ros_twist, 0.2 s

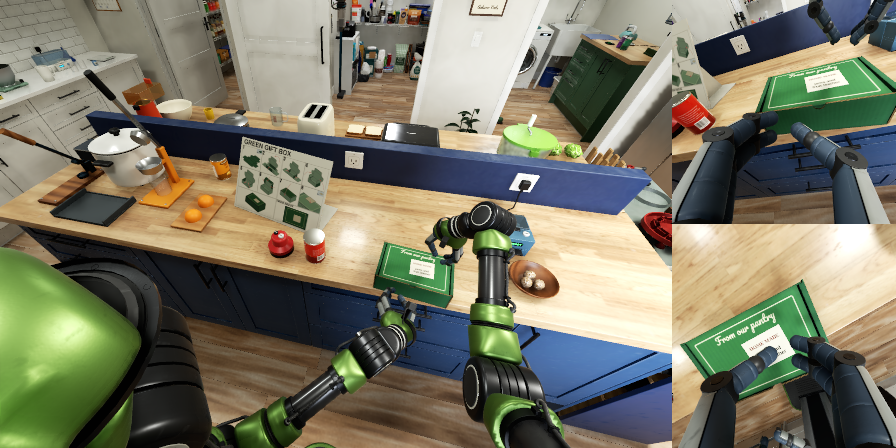R 713 -33 1061, 14 -1 -99, -26 -97 -3, 14, tips 0 -16 146, 12 15 147, -12 15 147. L 544 52 1022, 90 26 -34, 14 -93 -34, 14, tips 0 16 146, 12 -15 146, -12 -15 146. Base. Head 25 45. Camera 108 35 1718, 64 30 -71, 42 -91 0

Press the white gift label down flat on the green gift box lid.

right_twist: {linear: {x: -0.021, y: -0.034, z: 0.021}, angular: {x: 0.00, y: 0.00, z: 0.00}}
right_gripper: {position: 0.025}
right_thumb: {thumb_x: 0.000, thumb_y: -0.041, thumb_z: 0.000}
right_index: {index_x: 0.000, index_y: 0.037, index_z: -0.001}
right_middle: {middle_x: 0.000, middle_y: 0.039, middle_z: 0.002}
left_twist: {linear: {x: 0.016, y: -0.055, z: -0.043}, angular: {x: 0.00, y: -0.09, z: 0.00}}
left_gripper: {position: 0.014}
left_thumb: {thumb_x: 0.000, thumb_y: 0.000, thumb_z: 0.000}
left_index: {index_x: 0.000, index_y: 0.000, index_z: 0.000}
left_middle: {middle_x: 0.000, middle_y: 0.000, middle_z: 0.000}
cmd_vel: {linear: {x: 0.000, y: 0.000}, angular: {z: 0.00}}
head: {pan: 0.00, tilt: 0.00}
